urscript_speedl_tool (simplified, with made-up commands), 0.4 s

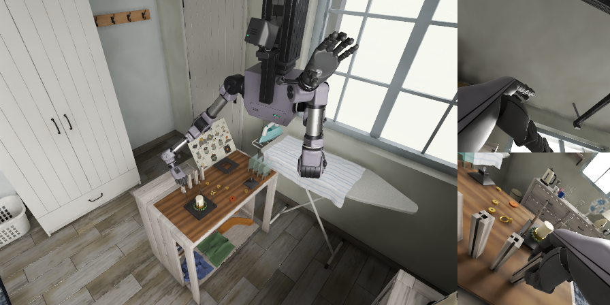R -316 1220 1249, 0 100 0, 73 0 -69, 16, tips 15 31 124, 22 63 125, 5 62 125, -11 40 64, -27 38 58. L 240 195 627, -10 -25 -96, -35 92 -20, 96, tips 15 12 123, 26 -105 124, 5 -106 125, -16 -106 122, -40 -102 103. Base. Camera 1322, 0 61 79, 100 0 0

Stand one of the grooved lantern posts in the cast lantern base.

right: speedl(in_tool([-0.004, 0.006, -0.114, 0.00, 0.00, 0.00]), a=5)
right: rq_move(251)
right: set_thumb([0.000, 0.000, 0.000])
right: set_index([0.000, -0.005, 0.000])
right: set_middle([0.000, -0.005, 0.000])
right: set_ring([0.000, 0.000, -0.011])
right: set_little([0.000, 0.000, -0.004])
left: speedl(in_tool([0.000, 0.000, 0.000, 0.00, 0.00, 0.00]), a=5)
left: rq_move(0)
left: set_thumb([0.000, 0.000, 0.000])
left: set_index([0.000, 0.000, 0.000])
left: set_middle([0.000, 0.000, 0.000])
left: set_ring([0.000, 0.000, 0.000])
left: set_little([0.000, 0.000, 0.000])
set_base([0.000, 0.000, 0.000])
